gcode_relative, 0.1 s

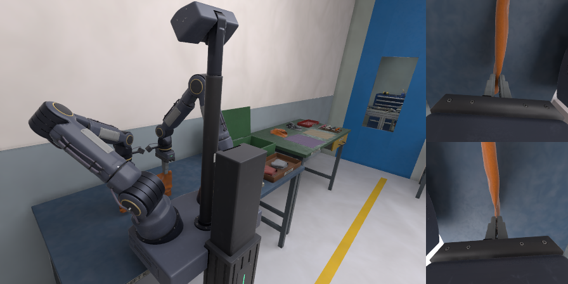R 387 -98 972, 0 0 -100, 100 0 0, 2. L 387 113 972, 0 0 -100, -100 1 0, 8. Base. Camera -515 498 1523, 65 -68 -33, -71 -70 6

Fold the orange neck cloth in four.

T1 G91 G1 X-0.3 Y0.0 Z14.8 A0.0 B0.0 C0.0 S0.0
T2 G91 G1 X0.2 Y-0.2 Z14.7 A0.0 B0.0 C0.0 S4.7
